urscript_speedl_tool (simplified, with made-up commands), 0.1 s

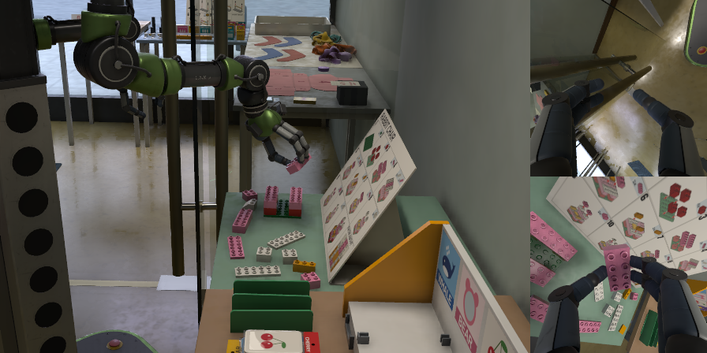R 84 504 1365, 68 69 -24, 51 -69 -52, 25, tips 0 -21 144, 12 21 146, -12 21 146. L -319 470 1677, 47 85 25, -74 53 -41, 41, tips 0 29 145, 12 -28 147, -12 -28 147. Base. Camera 1436, 1 37 93, 100 -2 0

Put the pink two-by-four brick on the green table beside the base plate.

right: speedl(in_tool([0.001, -0.002, -0.004, 0.00, 0.00, 0.00]), a=5)
right: rq_move(234)
right: set_thumb([0.000, 0.000, 0.000])
right: set_index([0.000, 0.000, 0.000])
right: set_middle([0.000, 0.000, 0.000])
left: speedl(in_tool([-0.004, 0.001, 0.000, 0.00, 0.00, 0.00]), a=5)
left: rq_move(172)
left: set_thumb([0.000, 0.000, 0.000])
left: set_index([0.000, 0.000, 0.000])
left: set_middle([0.000, 0.000, 0.000])
set_base([-0.018, 0.079, -0.29])
